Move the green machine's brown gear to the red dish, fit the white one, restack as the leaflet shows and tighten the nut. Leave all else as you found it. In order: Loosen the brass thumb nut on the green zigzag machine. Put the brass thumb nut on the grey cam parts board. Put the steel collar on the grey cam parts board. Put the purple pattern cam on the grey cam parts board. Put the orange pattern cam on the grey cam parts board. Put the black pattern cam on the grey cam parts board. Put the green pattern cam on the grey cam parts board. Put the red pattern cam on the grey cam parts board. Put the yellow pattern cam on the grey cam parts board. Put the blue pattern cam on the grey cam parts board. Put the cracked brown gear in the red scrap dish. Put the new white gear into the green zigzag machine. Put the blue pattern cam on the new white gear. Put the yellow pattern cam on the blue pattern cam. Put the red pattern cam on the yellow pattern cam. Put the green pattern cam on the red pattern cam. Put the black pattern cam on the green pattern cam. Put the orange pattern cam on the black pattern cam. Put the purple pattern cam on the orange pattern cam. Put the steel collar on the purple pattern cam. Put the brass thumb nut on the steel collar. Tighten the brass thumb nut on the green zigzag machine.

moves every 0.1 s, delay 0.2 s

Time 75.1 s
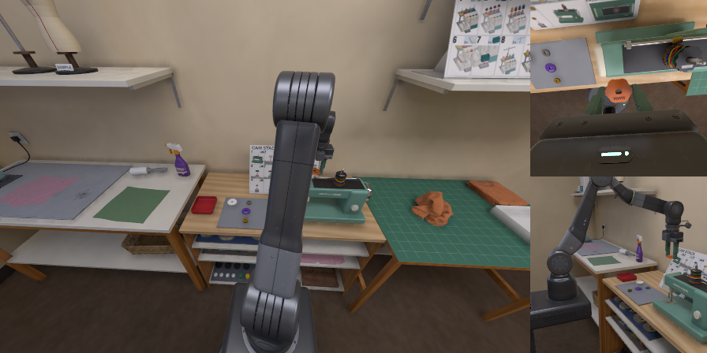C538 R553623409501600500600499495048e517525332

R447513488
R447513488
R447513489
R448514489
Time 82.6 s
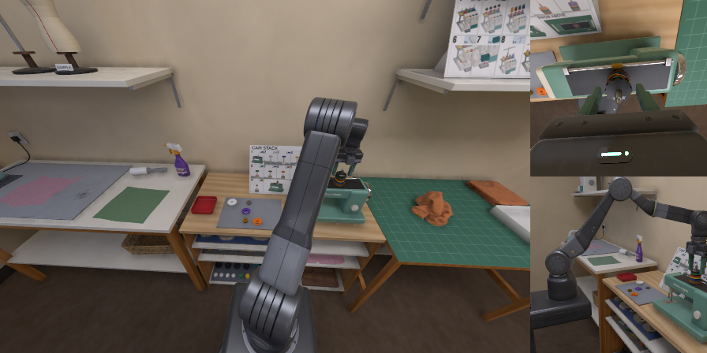C538 R594632417500600500600500495063e540541348

R499499499500500500490
R499499499500500499490
R499499499500500499490
hold
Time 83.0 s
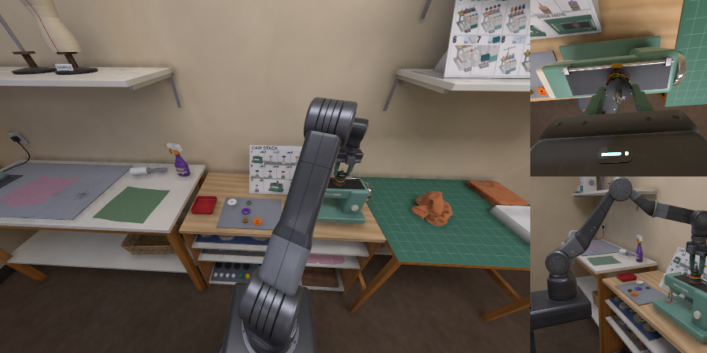C538 R594632417500600500600500495048e540541349

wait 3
R499490499
R499479499
R499471499
R498469499
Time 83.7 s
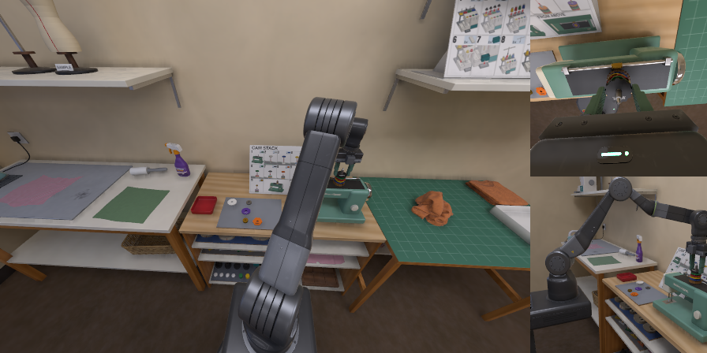C538 R594630417500600500600500495048e540541348

R495474499
R490481499
R481490499
R472497498
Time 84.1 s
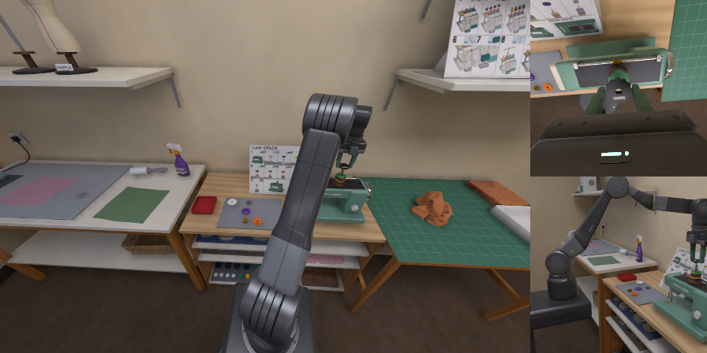C538 R592618417500600500600500495048e537537345

R459502497
R449506497
R445508497
R445510497
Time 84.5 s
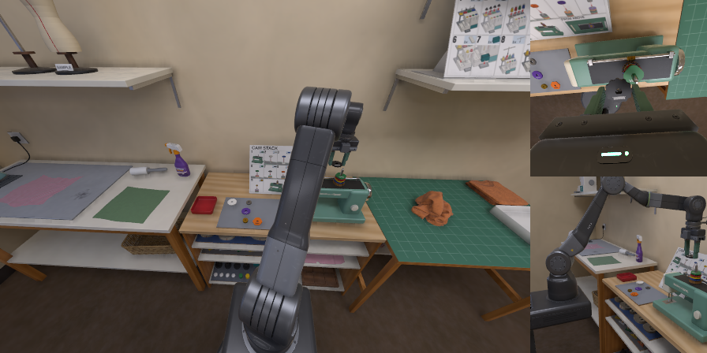C538 R581617417501600500600499495048e532534342

R446512497
R446513497
R446513497
R446513497
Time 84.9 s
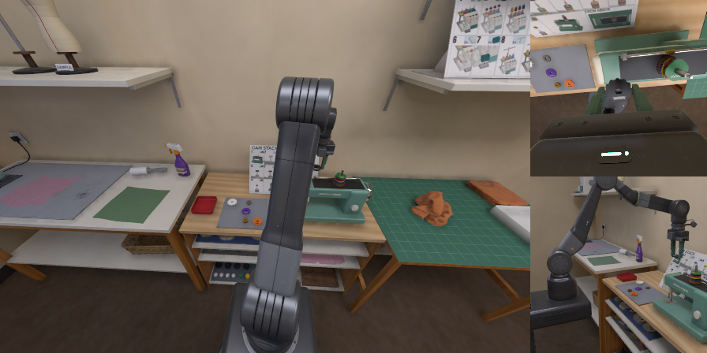C538 R555622416501600500600499495048e519528337

R446513497
R446513497
R446514497
R447516497
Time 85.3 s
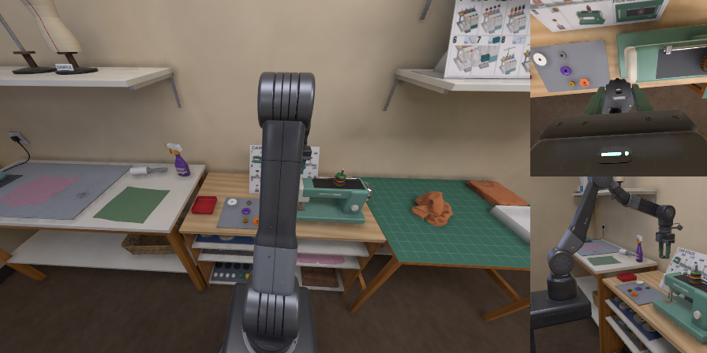C538 R535628415501600500600499495048e512526336

R449520497
R453526497
R459534498
R465540498
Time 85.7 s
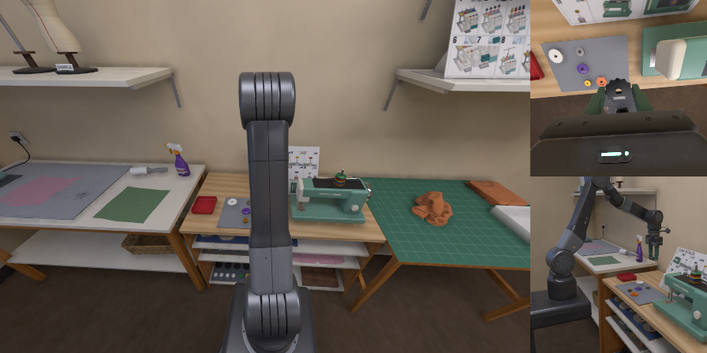C538 R510637414501600500600499495048e500528338

R474546498
R483550498501500501506
R492553499
R497554499
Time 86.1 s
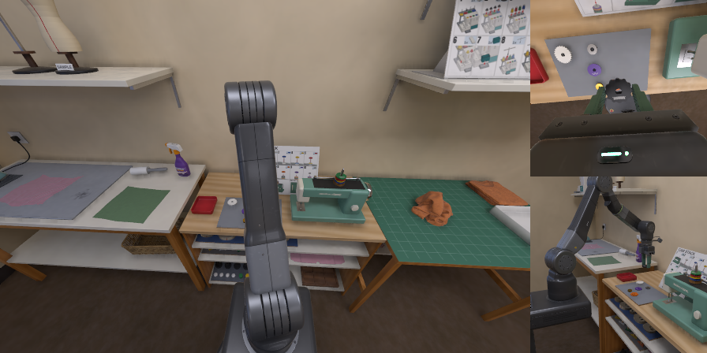C538 R497652414501600500600499495048e495532344

R500554499
R500553499
R501545499
R501535499
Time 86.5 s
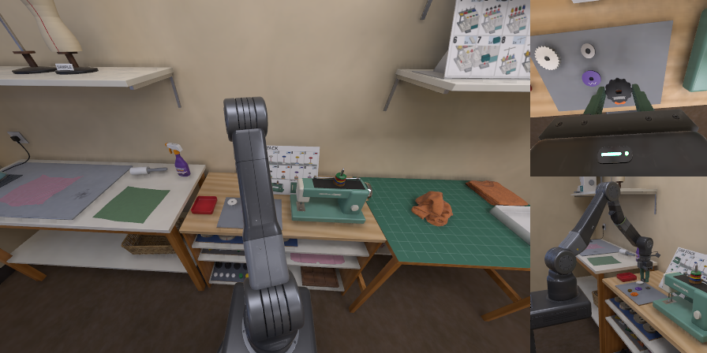C538 R495676413500600500600500495049e491544358

R501524499
R500515499
R500506499
hold
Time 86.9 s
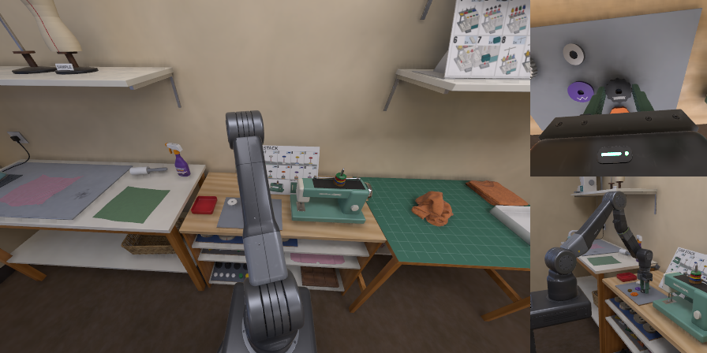C538 R495693413500600500600500495049e489554367

hold
hold
hold
R500500499500500500514
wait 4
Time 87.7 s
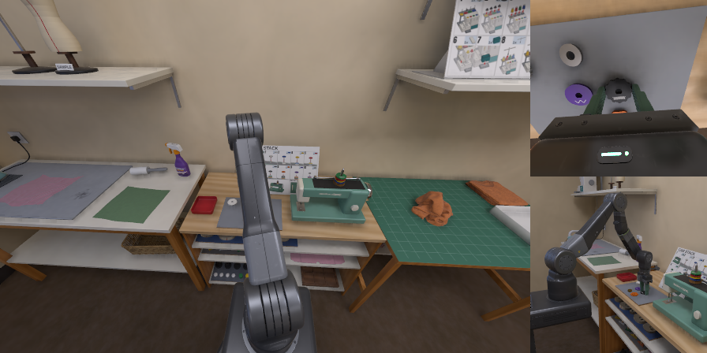C538 R495694413500600500600500495049e488555368

R501499499
R501494499
R501485499
R500473499
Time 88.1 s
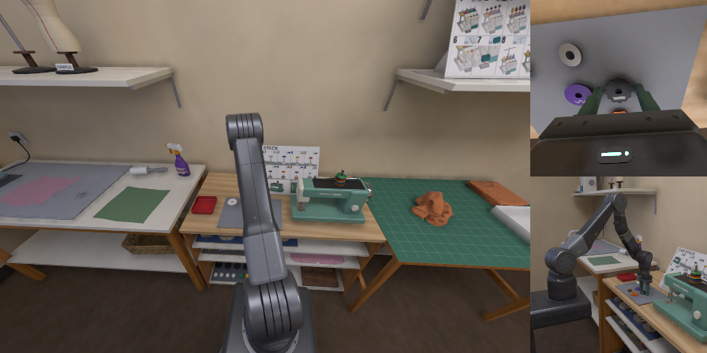C538 R495694413500600500600500495063e489555367

R500460500
R500450500
R500446499
R501446499
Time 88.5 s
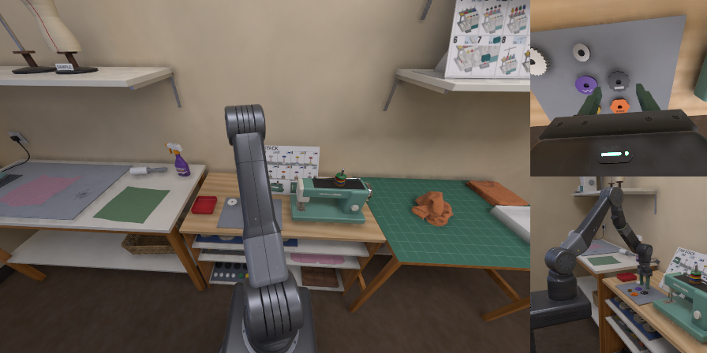C538 R495681413500600501600500495063e490548361

R504446499
R509447500
R516449500
R524453500
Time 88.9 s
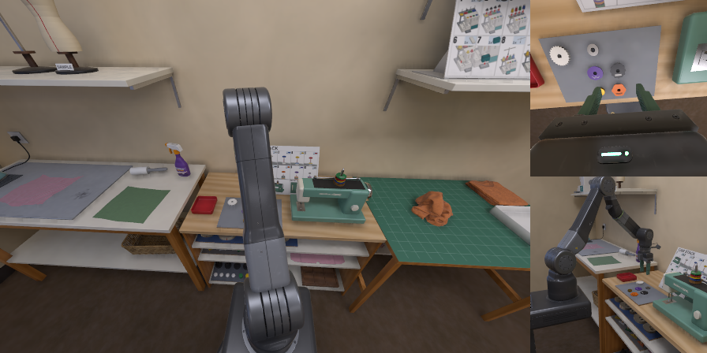C538 R496657413500600501600500495063e493535348

R533458500
R540465501
R546472501
R550478501
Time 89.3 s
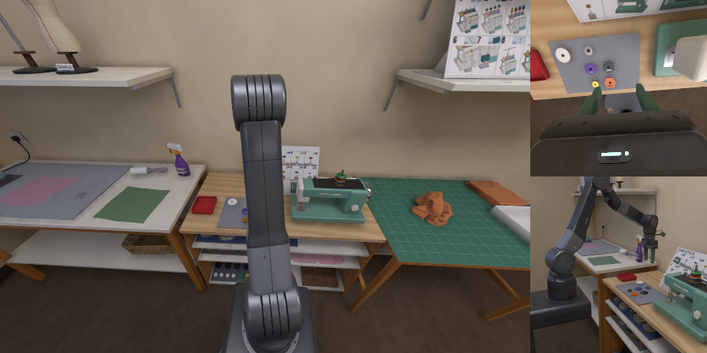C538 R510637414500600501600500495063e502527337

R552483500
R552486501
R552486501
R552486501
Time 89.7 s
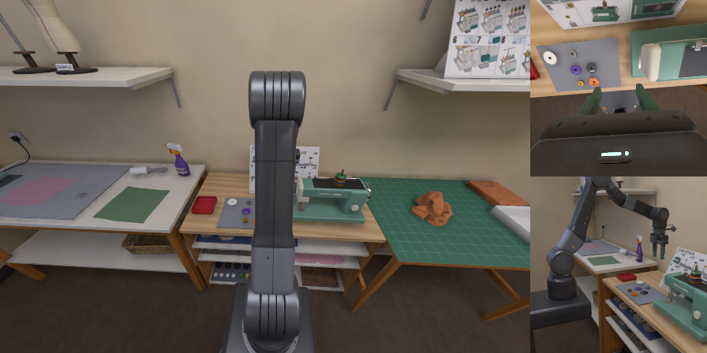C538 R529629415499600500600501495063e508526336

R552486500
R552486501
R552486501
R552486501
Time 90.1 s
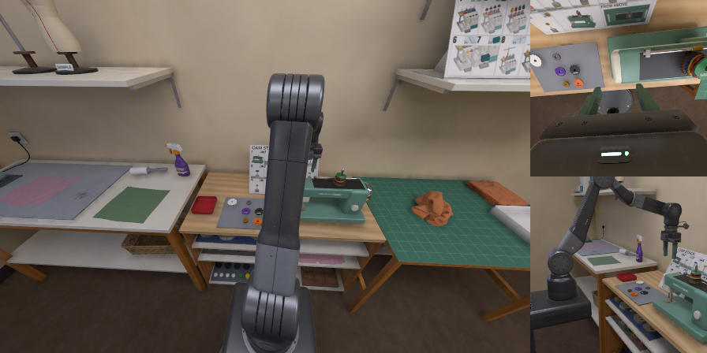C538 R551623416499600500600501495063e517527337

R552487501
R552490501
R551492501
R544495500
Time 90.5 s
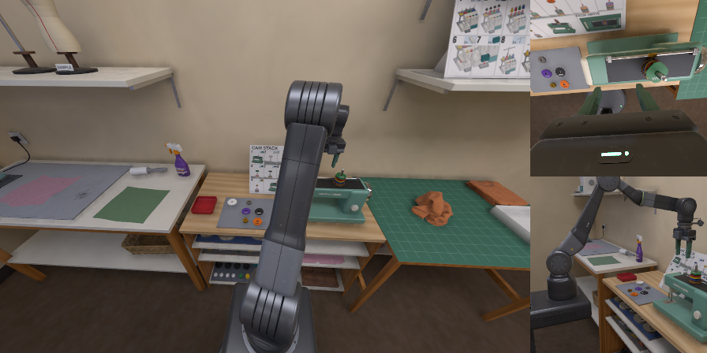C538 R574618417500600500600501495063e527531340

R533498500
R521502500
R511507499
R504508499
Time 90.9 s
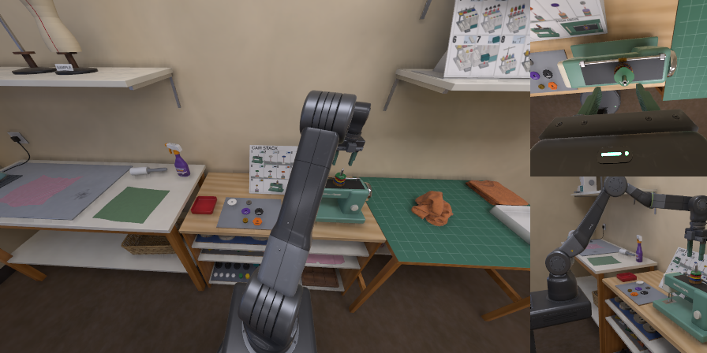C538 R592617417500600500600501495063e538537345

hold
hold
hold
R499508499
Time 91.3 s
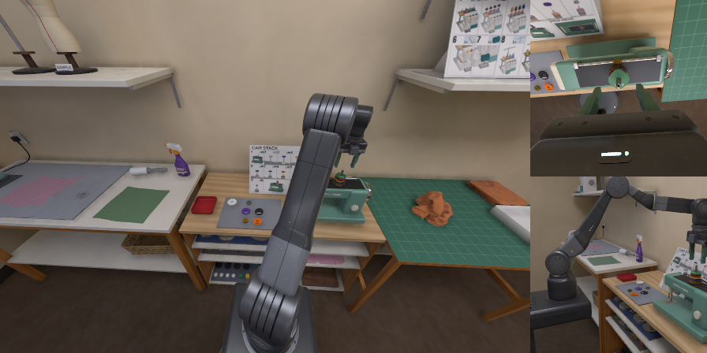C538 R593619417500600500600500495063e539538346

R499519499
R499528499
R499530499
R499523499
R499512499
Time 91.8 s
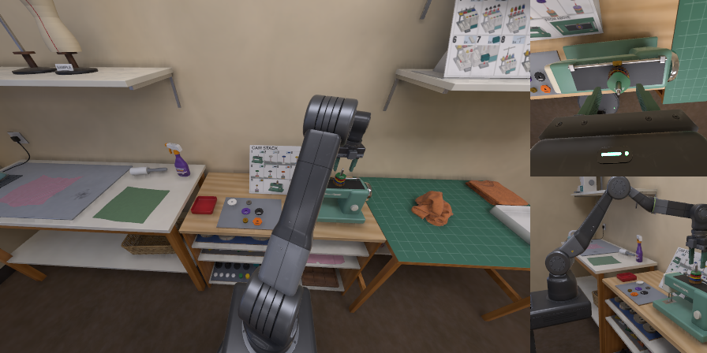C538 R594628417500600500600500495063e540540348

R499504499
hold
hold
R499499499500500500460
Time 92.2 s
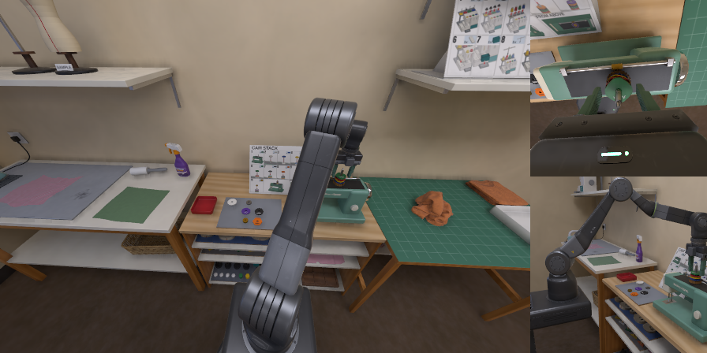C538 R594634417500600500600500495063e540541349

R499499499500500500460
R499499499500500499460
R499499499500500499460
R499499499500500500490
R499499499500500500490
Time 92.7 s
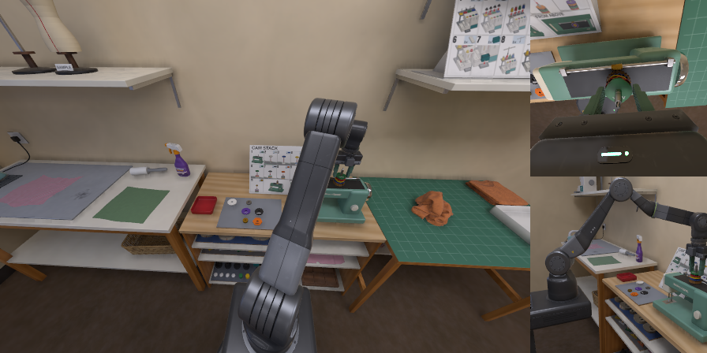C538 R594634417501600500600499495048e540541349

R499499499500500500490
hold
hold
hold
hold
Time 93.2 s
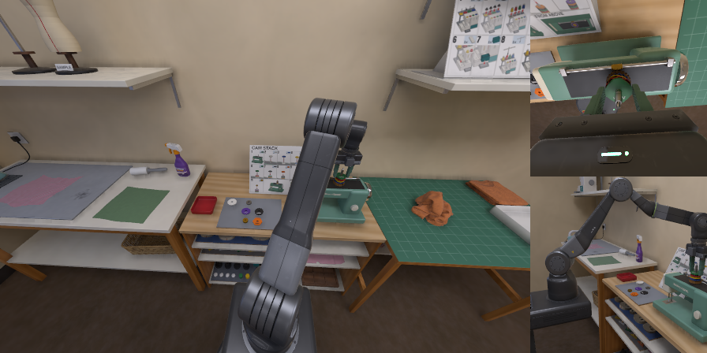C538 R594634417500600500600500495048e540541349

hold
R499489499
R499479499
R499469499
R498465499
R497470499
R494478500
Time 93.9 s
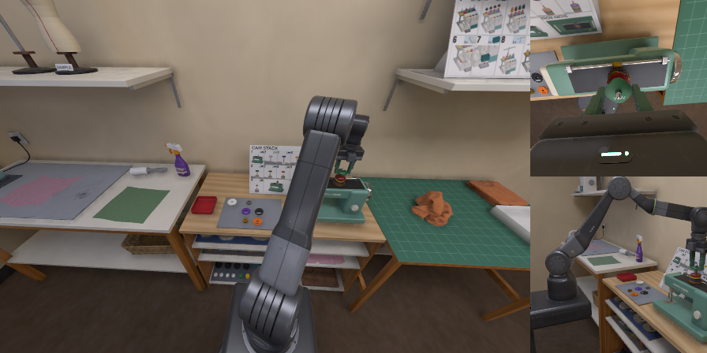C538 R594624417500600500600500495048e539539346

R486487501
R476494502
R463500504
R452504506
